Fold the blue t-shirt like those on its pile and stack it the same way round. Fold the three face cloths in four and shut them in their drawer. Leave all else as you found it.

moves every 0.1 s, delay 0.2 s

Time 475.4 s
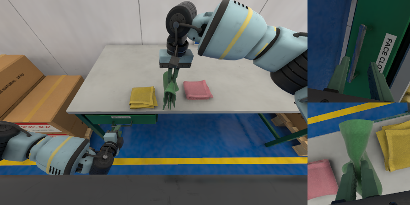C551 R520576339500600500400500499009e585532298 L453638312500550586500414550031e386574275 E500552

L501507506e504502502
L501508507e504502502
L501508508
L501508509
L500507510
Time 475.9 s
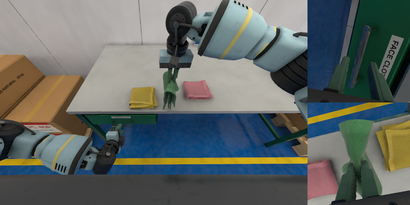C551 R520576339500600500400500499009e585532298 L454642316500550587500413550031e388575276 E500552

L500506509
L500505508
L500504507
L500502506
L500501503
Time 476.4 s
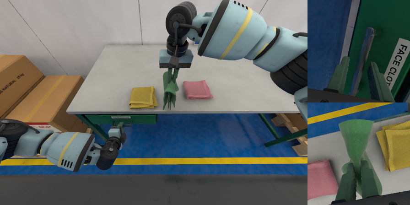C551 R520576339500600500400500499009e585532298 L454645320500550587500413550031e389575277 E500552

hold
hold
L500500499500500500469
hold
L500500500
hold
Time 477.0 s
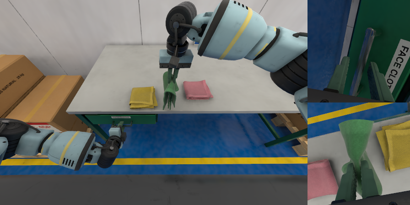C551 R520576339500600500400500499009e585532298 L454646321500550586500414550024e390575277 E500552

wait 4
L500502497
L500502494
L500502489
L500502485
L500502481e500503498
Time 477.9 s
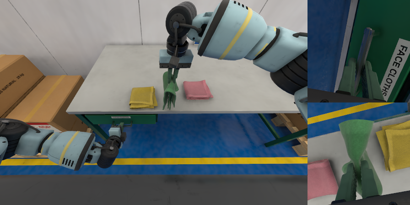C551 R519576339500600500400500499009e585532297 L454645321500550587501413550012e389575276 E500552

L500502481
L500502484
L500502486
hold
hold
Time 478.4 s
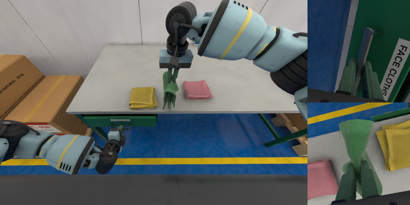C551 R519576339500600500400500499009e585532297 L454645316500549587501413549011e389576276 E500552

hold
L500502488
L500502484
L500502479
L500502476
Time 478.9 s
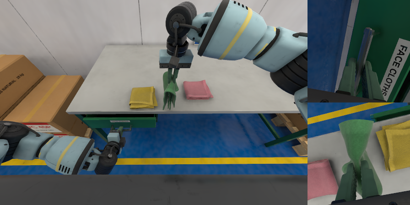C551 R519576339500600500400500499009e585532297 L454645314500549587501413549011e389577275 E500552

L500502472e494514485
L500502471
L500502469
L500502470e496513485
L500502470e495515481
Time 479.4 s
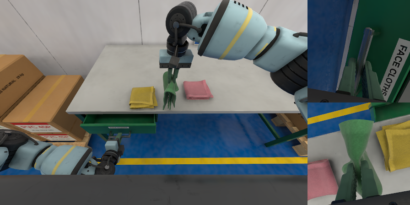C551 R520576339500600500400500499009e585532297 L454645304500549587501413549011e387581271 E500552

L500502470e496514482
L500502470e496513482
L500502470e495514479
L500502470e495515476
L500502470e495514476
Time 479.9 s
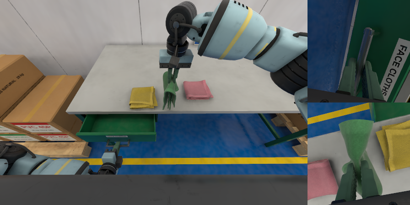C551 R519576339500600500400500499009e585531297 L454645292500549587501413549011e385588263 E500552

L500502470e497512479
L500502470e498511479
L500502472e498511478
L500502474e498509482
L500502478e499507485
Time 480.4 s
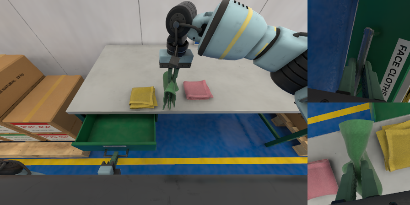C551 R519576339500600500400500499009e585531297 L454645280500549587501413549011e383594253 E500552

L500502482e499505486
L500502487
hold
hold
hold
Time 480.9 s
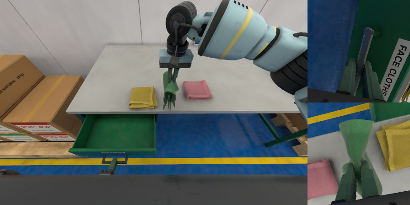C551 R519576339500600500400500499009e585531297 L454645274500549587501413549011e383597246 E500552

L500502490
L500502486e499504488
L500502482e498506483
L500502480e499506483
L500502478e500505485
L500502477e500505482
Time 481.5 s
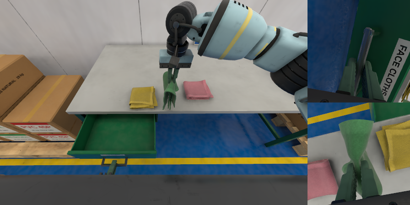C551 R520576339500600500400500499009e585531297 L454645270500549587501413549011e382598242 E500552

L500502477e499505481
L500502478e499504482
L500502481
L500502485
L500502489
